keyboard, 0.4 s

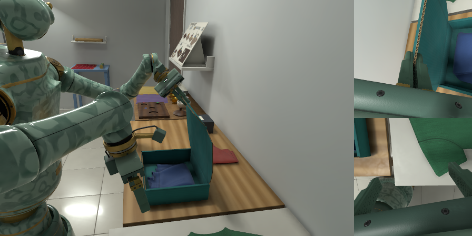R -78 372 457, 23 97 9, 37 0 -93, 110. L 44 268 845, 68 58 -45, -69 71 -13, 3. Base. Camera 572, 2 37 93, 100 -4 0

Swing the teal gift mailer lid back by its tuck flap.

L> a6 f7 s2 i3 l14
